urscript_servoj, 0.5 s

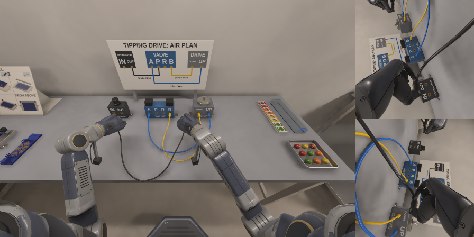R joints 30 19 -59 113 1 -55 -45, 538 -54 117, 79 -24 -56, 38 91 14, 3, tips 18 34 107, 18 59 108, 7 46 62, -10 43 55, -22 42 50. L joints 53 17 -32 112 41 -69 -96, 535 308 116, 74 38 -55, -45 89 1, 3, tips 19 -32 108, 18 -55 109, 7 -45 62, -11 -43 55, -22 -42 51. Torso joints 575. Base. Head 0 46. Camera 113 0 588, 70 0 -72, 0 -100 0
servoj([0.5242, 0.3269, -1.0311, 1.9725, 0.0214, -0.9554, -0.7854]) # right
rq_move(247) # right
set_thumb([0.018, 0.034, 0.107]) # right
set_index([0.018, 0.059, 0.108]) # right
set_middle([0.007, 0.046, 0.062]) # right
set_ring([-0.010, 0.043, 0.055]) # right
set_little([-0.022, 0.042, 0.050]) # right
servoj([0.9321, 0.2892, -0.5511, 1.9576, 0.7150, -1.2070, -1.6767]) # left
rq_move(247) # left
set_thumb([0.019, -0.032, 0.108]) # left
set_index([0.018, -0.055, 0.109]) # left
set_middle([0.007, -0.045, 0.062]) # left
set_ring([-0.011, -0.043, 0.055]) # left
set_little([-0.022, -0.042, 0.051]) # left
set_torso([0.575])
set_base([0.000, 0.000, 0.0000])
set_head([0.0004, 0.7990])

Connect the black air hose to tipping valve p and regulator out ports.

servoj([0.2493, 0.6593, -1.0059, 1.5673, 0.3541, -0.7417, -0.7538]) # right
rq_move(255) # right
set_thumb([0.020, 0.053, 0.096]) # right
set_index([0.022, 0.042, 0.097]) # right
set_middle([0.007, 0.045, 0.063]) # right
servoj([0.9179, 0.5763, -0.5158, 1.5503, 1.0933, -1.3073, -1.9597]) # left
rq_move(255) # left
set_thumb([0.017, -0.038, 0.103]) # left
set_index([0.021, -0.043, 0.101]) # left
set_little([-0.021, -0.042, 0.051]) # left
set_base([0.000, 0.000, 0.0001])
set_head([-0.0020, 0.7976])
